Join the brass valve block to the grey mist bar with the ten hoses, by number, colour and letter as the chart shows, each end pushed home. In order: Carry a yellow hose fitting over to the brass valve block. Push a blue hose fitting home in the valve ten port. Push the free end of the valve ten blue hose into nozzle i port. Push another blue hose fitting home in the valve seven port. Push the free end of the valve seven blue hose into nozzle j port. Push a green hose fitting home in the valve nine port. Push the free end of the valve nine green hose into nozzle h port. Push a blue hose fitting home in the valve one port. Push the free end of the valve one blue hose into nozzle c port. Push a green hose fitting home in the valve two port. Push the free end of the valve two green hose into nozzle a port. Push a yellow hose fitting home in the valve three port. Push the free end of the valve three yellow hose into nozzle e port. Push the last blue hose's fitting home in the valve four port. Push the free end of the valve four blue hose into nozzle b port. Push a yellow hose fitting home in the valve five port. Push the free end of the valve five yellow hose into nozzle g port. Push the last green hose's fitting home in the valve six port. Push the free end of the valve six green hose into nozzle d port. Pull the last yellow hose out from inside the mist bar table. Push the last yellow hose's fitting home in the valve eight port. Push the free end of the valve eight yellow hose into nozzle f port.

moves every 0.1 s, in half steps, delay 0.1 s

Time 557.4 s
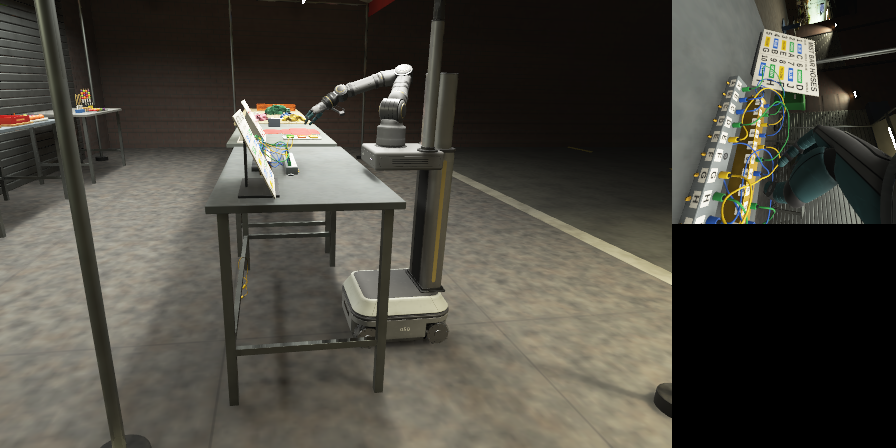C518 R465549781443579522447485417014t512521604i512557605m506536562e579493797

hold
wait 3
E493499
E479499
E459499
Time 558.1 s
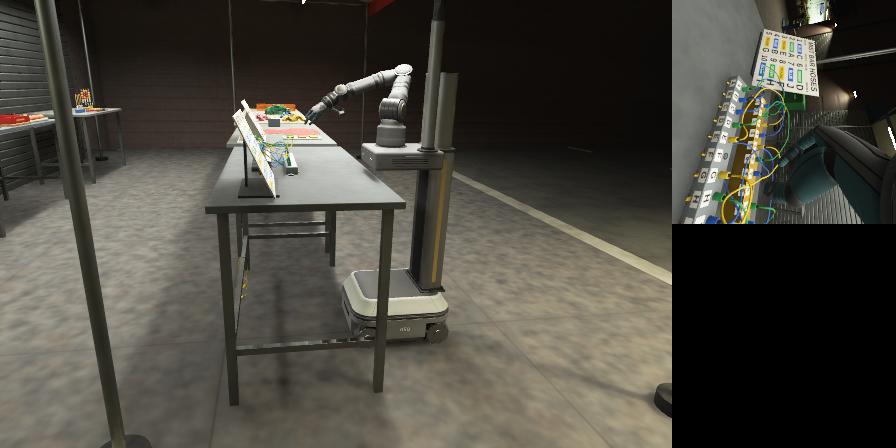C518 R465549781443579522447485417014t512521604i512557605m506536562e579493797

E436499
E413499
E390498
E370498
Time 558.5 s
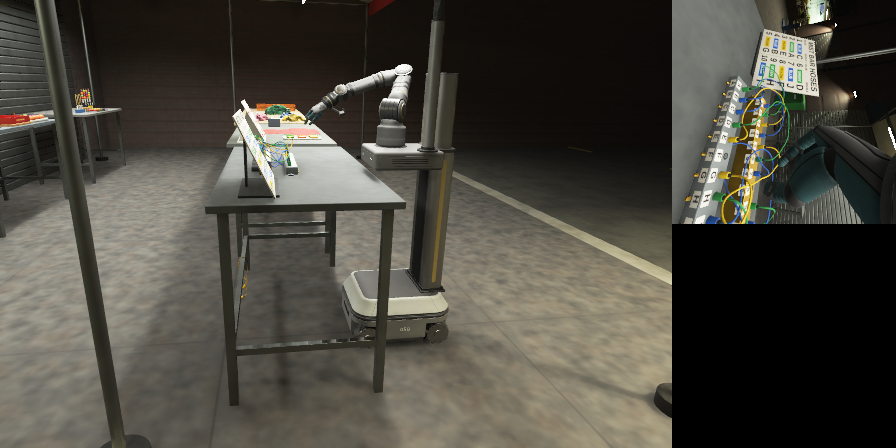C518 R465549781443579522447485417014t512521604i512557605m506536562e579493797

E351498
E336498
E323497
E314497
